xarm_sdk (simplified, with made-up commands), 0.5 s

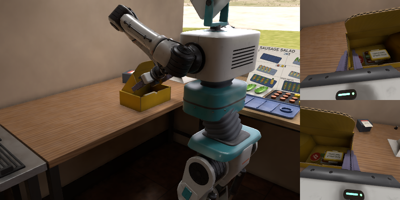R 482 -140 124, 80 5 -59, 5 -100 -1, 2. L 467 91 125, 81 5 -59, 8 -100 1, 18. Base. Camera -531 925 550, 68 -64 -36, -68 -73 0
right.set_servo_cartesian([481.7, -140.2, 124.1, -178.7, -53.7, 2.0])
right.set_gripper_position(14)
left.set_servo_cartesian([467.3, 90.8, 125.0, 179.0, -53.9, 5.2])
left.set_gripper_position(121)
base.move(0.0, 0.0, 0.0)

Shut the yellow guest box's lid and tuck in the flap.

right.set_servo_cartesian([481.7, -140.1, 125.1, -178.8, -53.8, 2.0])
right.set_gripper_position(2)
left.set_servo_cartesian([448.8, 89.8, 124.6, 178.9, -49.8, 5.2])
left.set_gripper_position(133)
base.move(0.0, -0.1, 0.0)
